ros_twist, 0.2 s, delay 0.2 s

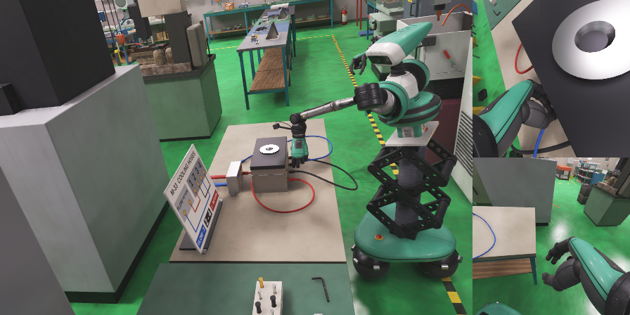R 363 -254 260, -2 49 -87, 100 4 0, 26, tips 15 26 124, 24 67 125, 6 67 125, -10 40 66, -21 39 60. L 357 535 48, 22 -28 -94, 45 -82 35, 4, tips 13 -35 124, 24 -57 125, 6 -51 125, -9 -40 61, -21 -40 55. Base. Camera -415 1827 880, 59 -67 -45, -79 -60 -14

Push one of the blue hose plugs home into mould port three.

right_twist: {linear: {x: 0.000, y: 0.000, z: 0.000}, angular: {x: 0.00, y: 0.00, z: 0.00}}
right_gripper: {position: 0.026}
right_thumb: {thumb_x: 0.000, thumb_y: 0.000, thumb_z: 0.000}
right_index: {index_x: 0.000, index_y: 0.000, index_z: 0.000}
right_middle: {middle_x: 0.000, middle_y: 0.000, middle_z: 0.000}
right_ring: {ring_x: 0.000, ring_y: 0.000, ring_z: 0.000}
right_little: {little_x: 0.000, little_y: 0.000, little_z: 0.000}
left_twist: {linear: {x: 0.009, y: 0.004, z: 0.001}, angular: {x: 0.00, y: 0.00, z: 0.00}}
left_gripper: {position: 0.000}
left_thumb: {thumb_x: 0.000, thumb_y: 0.000, thumb_z: 0.000}
left_index: {index_x: 0.000, index_y: 0.000, index_z: 0.000}
left_middle: {middle_x: -0.002, middle_y: 0.006, middle_z: -0.003}
left_ring: {ring_x: -0.002, ring_y: -0.003, ring_z: -0.005}
left_little: {little_x: -0.001, little_y: -0.003, little_z: -0.007}
cmd_vel: {linear: {x: 0.001, y: 0.001}, angular: {z: 0.00}}
